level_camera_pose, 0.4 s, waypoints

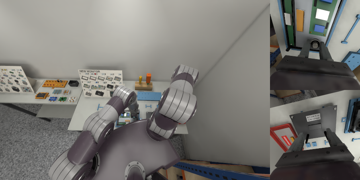R 203 811 266, 0 100 0, -100 0 3, 76. L -8 889 302, 2 100 3, 2 -4 100, 34. Base. Camera 929, 0 84 55, 100 0 0
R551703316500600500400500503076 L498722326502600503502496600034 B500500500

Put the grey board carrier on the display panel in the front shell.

L498723325501600501502499600000
